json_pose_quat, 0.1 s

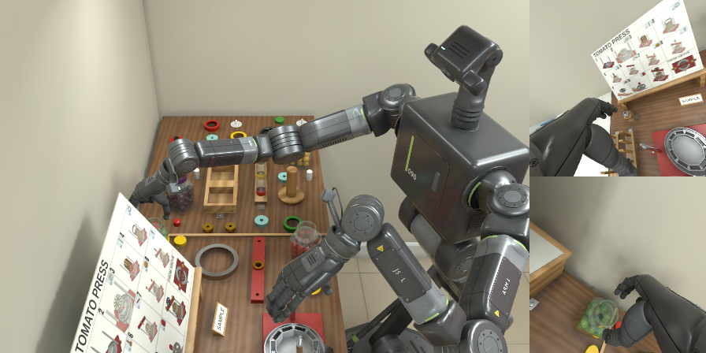R 702 -316 154, 0 0 -100, 94 -33 0, 64, tips 15 7 124, 24 86 126, 7 86 125, -10 40 67, -21 39 60. L 494 225 345, 0 0 -100, -100 0 0, 96, tips 15 12 123, 21 -106 124, 4 -106 125, -13 -107 122, -28 -104 102. Base. Camera 793 828 1191, -27 -73 -63, -94 35 0
{"right": {"position": [0.702, -0.316, 0.154], "rotation": [0.001, 0.815, 0.579, 0.000], "gripper": 0.064, "thumb": [0.015, 0.007, 0.124], "index": [0.024, 0.086, 0.126], "middle": [0.007, 0.086, 0.125], "ring": [-0.010, 0.040, 0.067], "little": [-0.021, 0.039, 0.060]}, "left": {"position": [0.494, 0.225, 0.345], "rotation": [0.001, 0.707, -0.707, 0.000], "gripper": 0.096, "thumb": [0.015, 0.012, 0.123], "index": [0.021, -0.106, 0.124], "middle": [0.004, -0.106, 0.125], "ring": [-0.013, -0.107, 0.122], "little": [-0.028, -0.104, 0.102]}, "base": [0.000, 0.000, 0.000]}

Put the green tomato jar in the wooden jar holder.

{"right": {"position": [0.703, -0.318, 0.142], "gripper": 0.063, "thumb": [0.015, 0.009, 0.124], "index": [0.024, 0.085, 0.126], "middle": [0.007, 0.085, 0.125], "little": [-0.021, 0.038, 0.059]}, "left": {"position": [0.494, 0.225, 0.344]}}
